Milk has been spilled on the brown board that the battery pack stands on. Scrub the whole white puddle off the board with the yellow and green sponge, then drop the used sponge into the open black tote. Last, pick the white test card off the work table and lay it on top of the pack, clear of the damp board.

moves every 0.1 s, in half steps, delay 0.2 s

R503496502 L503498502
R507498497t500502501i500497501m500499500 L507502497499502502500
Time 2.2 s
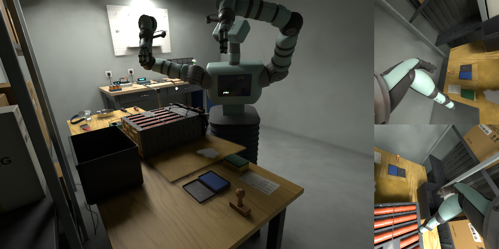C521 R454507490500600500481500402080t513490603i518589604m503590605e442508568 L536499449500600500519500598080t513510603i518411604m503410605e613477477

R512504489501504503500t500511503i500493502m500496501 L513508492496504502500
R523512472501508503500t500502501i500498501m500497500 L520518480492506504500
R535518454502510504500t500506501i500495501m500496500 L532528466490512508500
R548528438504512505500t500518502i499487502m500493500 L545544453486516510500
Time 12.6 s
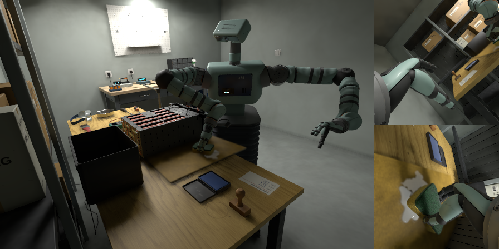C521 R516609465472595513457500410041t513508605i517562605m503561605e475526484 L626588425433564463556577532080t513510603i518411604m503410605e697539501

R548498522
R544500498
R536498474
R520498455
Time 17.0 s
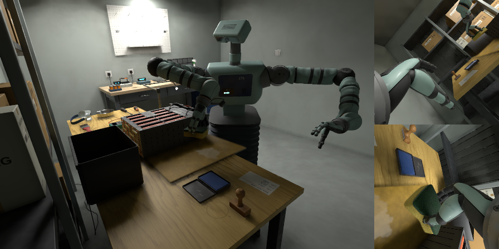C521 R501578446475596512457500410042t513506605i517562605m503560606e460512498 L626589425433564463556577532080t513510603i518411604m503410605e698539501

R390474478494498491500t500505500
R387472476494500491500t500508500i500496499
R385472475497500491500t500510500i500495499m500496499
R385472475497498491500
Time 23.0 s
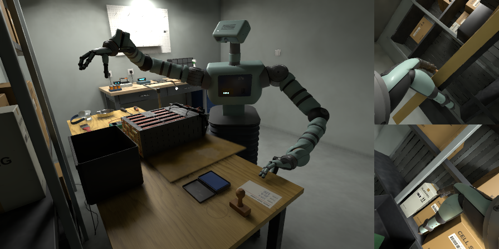C521 R411511443477591465451458424080t513490603i518590604m503590605e440508546 L571621408437564457553577536080t513510603i518411604m503410605e661583481

hold
L508492505
L517488511
L526478519501500498500
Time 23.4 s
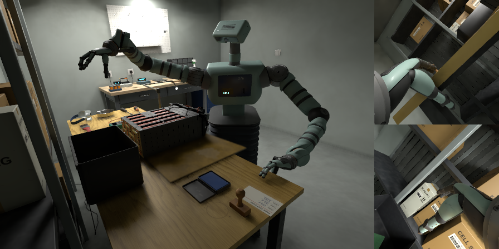C521 R411511443477591465450458424080t513490603i518590604m503590605e440508546 L572620409437564457553577536080t513510603i518411604m503410605e662583481

L534464525503500495500
L537446524509500489500
L534432525513500484500
L526430519513502480500
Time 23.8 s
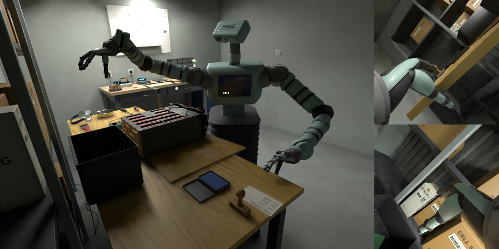C521 R411511443477591465451458424080t513490603i518590604m503590605e440508546 L580611414441570460558571540080t513510603i518411604m503410605e672578485

L516434513513502480500
L509448508513500484500
L504464505508500488500
L502482504
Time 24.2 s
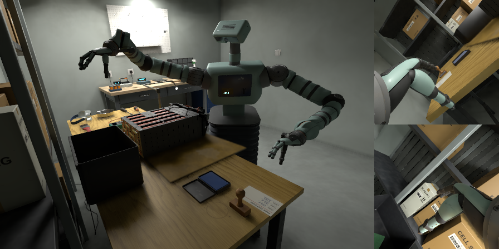C521 R411511443477591465451458424080t513490603i518590604m503590605e440508546 L583600416451580466566560546080t513510603i518411604m503410605e679565482

hold
L502496501
hold
hold
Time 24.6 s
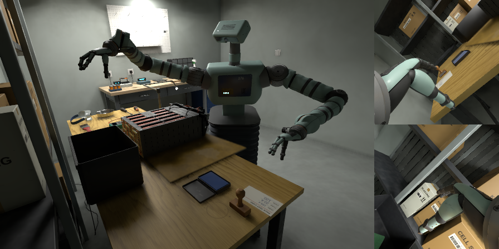C521 R411511443477591465451458424080t513490603i518590604m503590605e440508546 L583598417453582467568557546080t513510603i518411604m503410605e680562481

Lt515493502i501494498m500497500
Lt540468497i502483491m500486497
Lt549442483i503476485m500473490
Lt531426466i504475480m500473488
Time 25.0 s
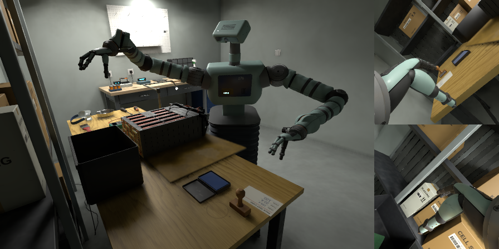C521 R411511443477591465451458424080t513490603i518590604m503590605e440508546 L583598416453582467568557546080t531501605i519405602m503405605e680562481

Lt499433463m500477485
Lt484457475
Lt484480488m500493493
Lt491492495
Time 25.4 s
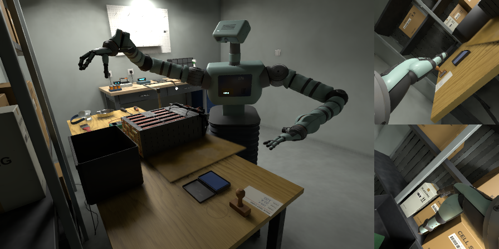C521 R411511443477591465451458424080t513490603i518590604m503590605e440508546 L583598416453582467568558546028t555418565i522383585m503373588e680562481

Lt494496498i500497496
L499500497502500497500
L496504492507500493500
R502496501 L489510483512500486500
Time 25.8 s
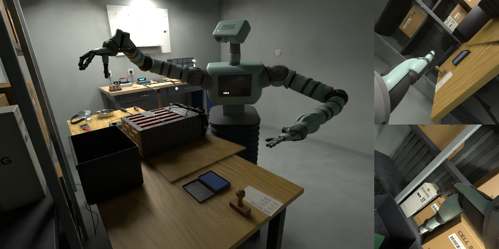C521 R411511443477591465451458424080t513490603i518590604m503590605e440508546 L583598416453582468568557546024t548413562i522382585m503372586e679561481

L485514476514500478500
L480520465519500472500e448450440
L477526459522500467500
L475528457523500465500
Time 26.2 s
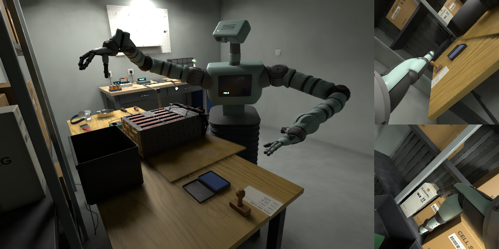C521 R411510443477591465451458424080t513490603i518590604m503590605e440508546 L579604409470593480577536553023t547413562i522382585m503372586e672553471

L476530460521500468500
L479530467518500473500
L485530476513498480500
L490528486508498488500
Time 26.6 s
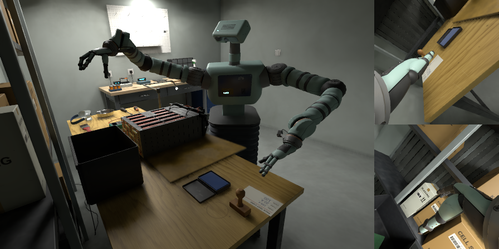C521 R411511443477591465450458424080t513490603i518590604m503590605e440508546 L575612401492600495582510556023t547413562i522382585m503372586e655547459

L493524493503500495500
L497516498
L498508499
L499502502
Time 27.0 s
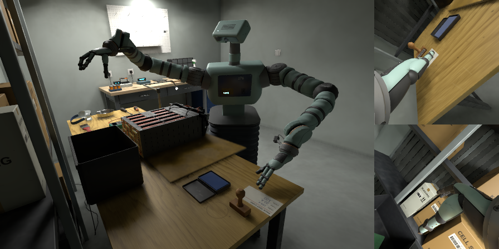C521 R411511443477591465450458424080t513490603i518590604m503590605e440508546 L573617399496600497582505556023t547413562i522382585m503372586e648550458

hold
hold
hold
hold
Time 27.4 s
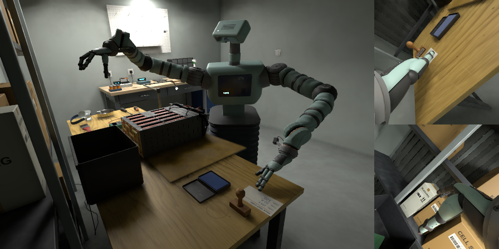C521 R411511443477591465450458424080t513490603i518590604m503590605e440508546 L573617399496600497582505556023t547413562i522382585m503372586e648550458

L503496502
L506496502
hold
L502498504
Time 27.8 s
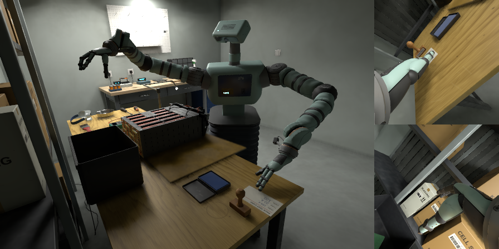C521 R411511443477591465450458424080t513490603i518590604m503590605e440508546 L574617399496600497582505556023t547413562i522382585m503372586e648550458

hold
hold
hold
L502502501
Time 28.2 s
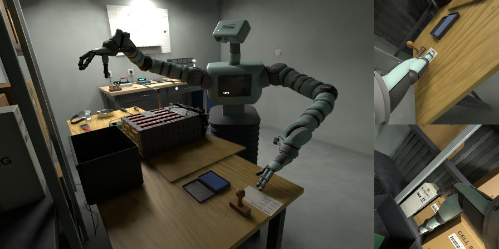C521 R411511443477591465450458424080t513490603i518590604m503590605e440508546 L574617399496600497582505556023t547413562i522382585m503372586e648550458

L502504501
L502504504
L502504504
L503504502
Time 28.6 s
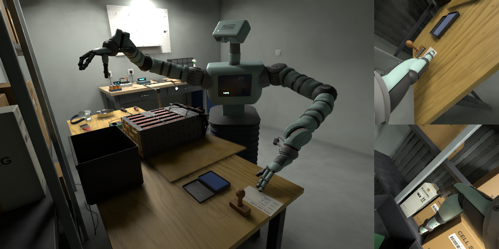C521 R411511443477591465450458424080t513490603i518590604m503590605e440508546 L574619400495600497582505556023t547413562i522382585m503372586e648551458

L503504502
L501504503
L501504503
L503506502
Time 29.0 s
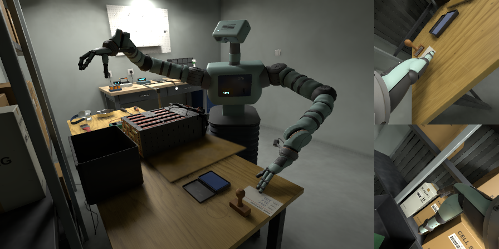C521 R411511443477591465450458424080t513490603i518590604m503590605e440508546 L574620399495600497582506556024t547413562i522382584m503371585e647552458

L503506502i501498497m501501501
L502496501500500500500i501498497
Li501498497
Lm501502502
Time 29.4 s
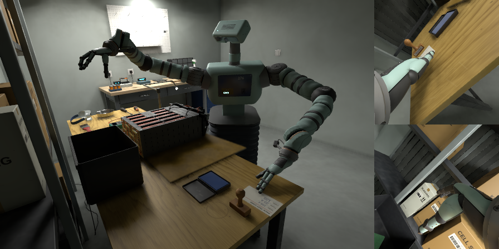C521 R411511443477591465450458424080t513490603i518590604m503590605e440508546 L574620399494600496582507556024t547413562i522381583m504370584e648553458

Li500498497m500502503
L502498504
Li500499499
L502498504501500498500
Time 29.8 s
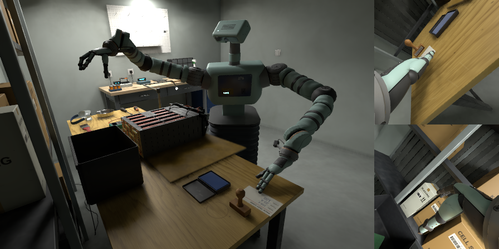C521 R411511443477591465450458424080t513490603i518590604m503590605e440508546 L574620399495600496582506556024t547413562i522381583m504370585e648552458

L507500507
L516500513i500499499
L529500521i500499499
L541500529i500499499m500503504
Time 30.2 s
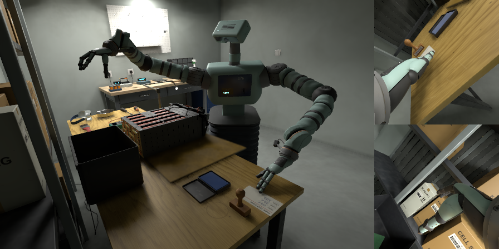C521 R411511443477591465450458424080t513490603i518590604m503590605e440508546 L576621401495600496582506556025t547413562i523380582m504370584e649552459

L549500535
L554500538m500504504
L557498540m500505506
L561500542m500505505
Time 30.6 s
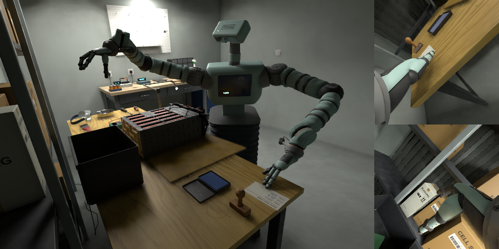C521 R411511443477591465451458424080t513490603i518590604m503590605e440508546 L586621408495600496582506556025t547413562i523379581m504370584e660550463

L558500543m500504504
L555500541
L549500535
L541500529
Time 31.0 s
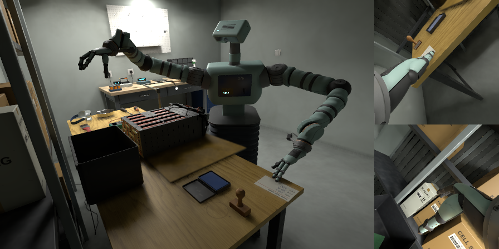C521 R411511443477591465451458424080t513490603i518590604m503590605e440508546 L598620416495600496582507556025t547413562i523379581m504371585e672547469

L526490519
L511476509m500504504
L502460504
L501446503m500499499
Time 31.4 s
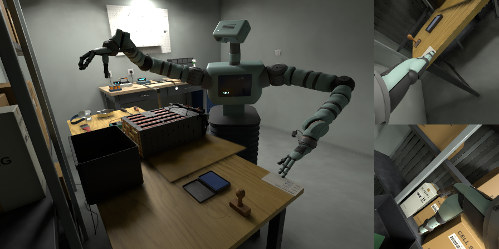C521 R411511443477591465451458424080t513490603i518590604m503590605e440508546 L603618419495600496582506556024t547413562i523379581m504373588e677544473

L501458503m500497497
L501482503
hold
hold
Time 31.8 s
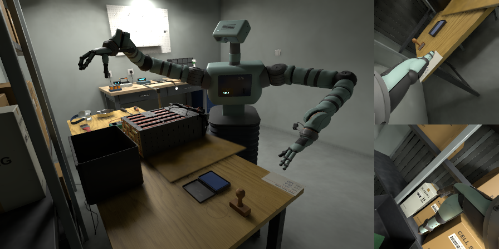C521 R411511443477591465451458424080t513490603i518590604m503590605e440508546 L602611419495600497582506556025t547413562i523379581m504372586e678540474

hold
hold
hold
L499498502
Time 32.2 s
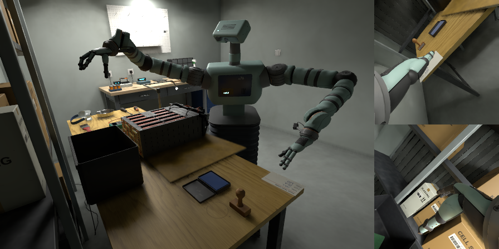C521 R411511443477591465451458424080t513490603i518590604m503590605e440508546 L603611419495600497582505556025t547413562i523379581m504372586e678540473

hold
hold
Li500499498
Lt506504502i499501501m500501501
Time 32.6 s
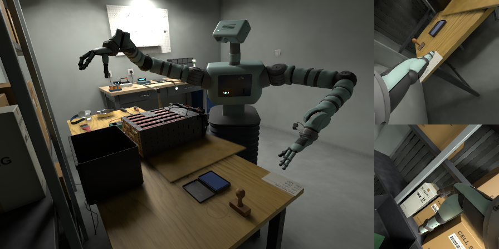C521 R411511443477591465451458424080t513490603i518590604m503590605e440508546 L602611419495600497582505556025t547413562i523379581m504372586e678540473

Lt518523514i498510510m500508507
Lt515548529i497521517m500521515
Lt490569538i497523516m500525515
Lt452576528i497518510m500524511
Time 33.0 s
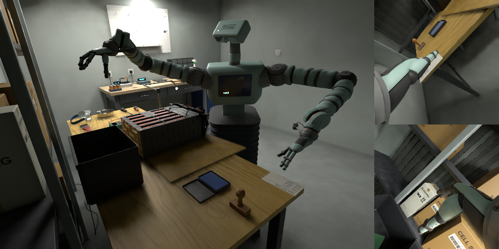C521 R411511443477591465451458424080t513490603i518590604m503590605e440508546 L602611419495600497582505556040t564444583i520397597m504386597e678540473

Lt455551515i498510505m500517506
Lt468528501m500512503
Lt487513497
Lt493507498
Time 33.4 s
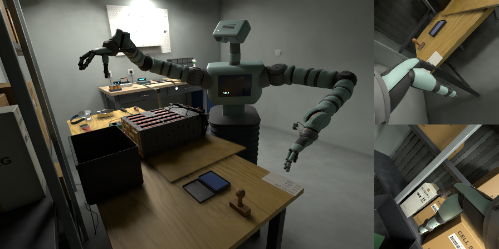C521 R411511443477591465451458424080t513490603i518590604m503590605e440508546 L602611419495600497582505556080t518506605i517411604m504408605e678540473

L502498501498500503500
L501500498495500508500
L499502494489500517500
L498504492485500523500
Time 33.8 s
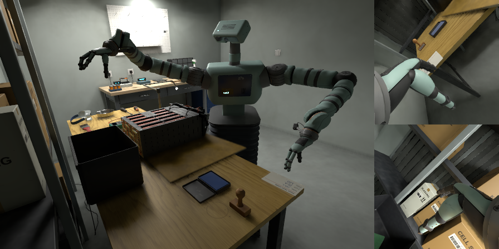C521 R411511443477591465451458424080t513490603i518590604m503590605e440508546 L602611419493600495582509556080t513511603i517411604m504410606e679541474

L497506491480500530500
L493508488475500534500e512558525
L490512486473500537500e511620553
L491512485472500539500e494676582
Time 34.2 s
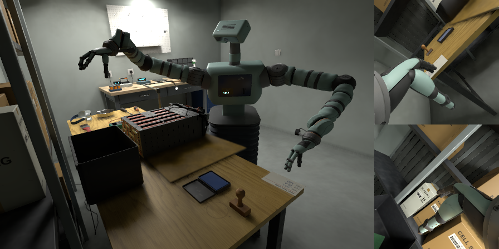C521 R411511443477591465451458424080t513490603i518590604m503590605e440508546 L600613415469593479577538552080t513511603i517411604m504410606e682548478

L499510483472498539500e462690595
L504512483472498539500e430670588
R501496503 L498516484475498534500e414628561
L488520485481498526500e414586532
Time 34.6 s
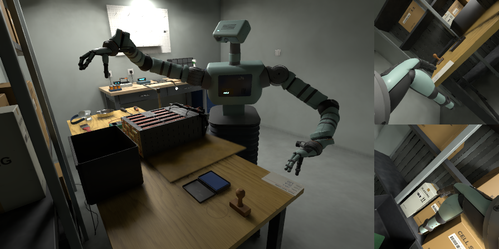C521 R411510443477591465451458424080t513490603i518590604m503590605e440508546 L598616410444574463561567542080t513511603i517411604m504410606e675585496

L481520485489500517500
R502498501 L480518487493500510500
L485514490
L492508495
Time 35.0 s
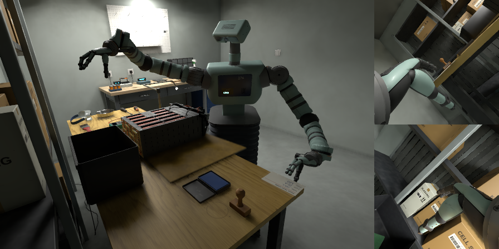C521 R411511443477591465450458424080t513490603i518590604m503590605e440508546 L594620407437564457553577536080t513511603i517411604m504410606e660597500

L497502498
hold
hold
hold
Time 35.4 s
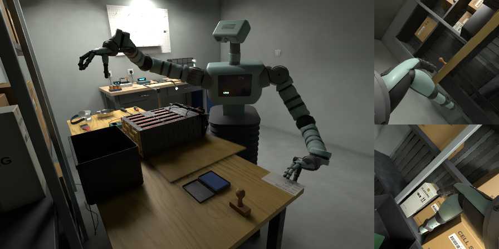C521 R411511443477591465450458424080t513490603i518590604m503590605e440508546 L593621406437564457553577536080t513511603i517411604m504410606e658598499

L499498502
L496502499
L495504497
L497506498
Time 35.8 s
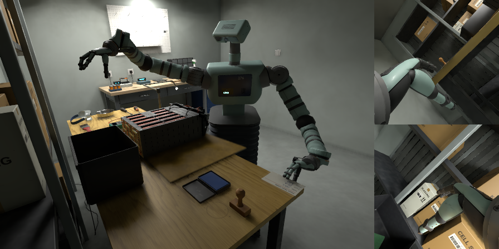C521 R411511443477591465450458424080t513490603i518590604m503590605e440508546 L593622406437564457553577536080t513511603i517411604m504410606e657598499

L497506498
L498504499
L500504500
L499504502
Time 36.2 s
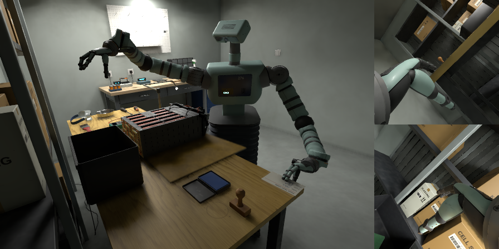C521 R411511443477591465451458424080t513490603i518590604m503590605e440508546 L592624405437564457553577536080t513511603i517411604m504410606e655599498

L501506503
L502506501
L502506501i501501501m500502500
L502496501m500504500
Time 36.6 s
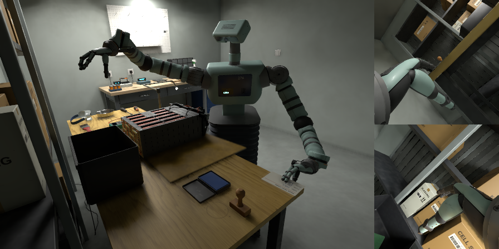C521 R411511443477591465451458424080t513490603i518590604m503590605e440508546 L591625405437564457553577536080t513511603i517409603m504407605e654599498

Li501504501
Lm499505500
hold
hold
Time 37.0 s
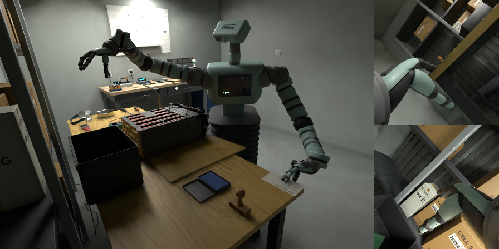C521 R411511443477591465450458424080t513490603i518590604m503590605e440508545 L591624405437564457553577536080t513511603i518411604m504410605e654599498

Lm500503501
hold
L503502502
L505502503
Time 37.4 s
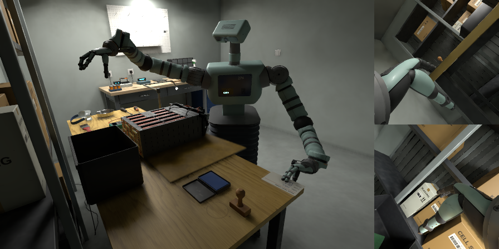C521 R411511443477591465450458424080t513490603i518590604m503590605e440508545 L591624405437564457553577536080t513511603i518412604m503411605e654599498

L507502504
L508502505
L510502507
L510502507
